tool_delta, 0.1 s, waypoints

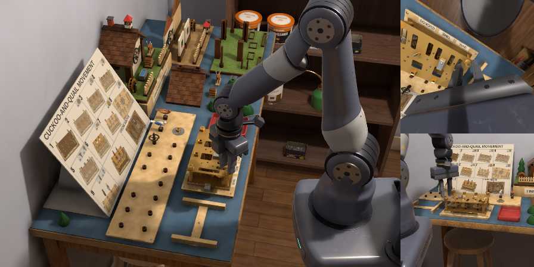R 80 1063 1092, 1 100 0, 59 0 -81, 23. Camera 1160, 0 65 76, 100 0 0

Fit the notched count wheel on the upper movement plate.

R504456492500500454500
